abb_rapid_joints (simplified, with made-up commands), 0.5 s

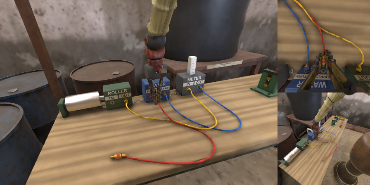R joints -3 48 31 66 0 34 -1, 698 39 899, -1 0 -100, -7 100 0, 11. Torso joints 419. Base. Camera 133 233 1260, 87 -17 -47, -22 -97 -7
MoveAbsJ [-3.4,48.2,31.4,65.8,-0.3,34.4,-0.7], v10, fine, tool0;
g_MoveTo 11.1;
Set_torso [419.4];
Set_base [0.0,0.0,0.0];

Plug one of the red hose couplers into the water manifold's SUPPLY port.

MoveAbsJ [-3.2,50.4,30.0,63.3,0.4,36.1,-1.4], v40, fine, tool0;
g_MoveTo 0.3;
Set_base [0.1,0.0,0.0];
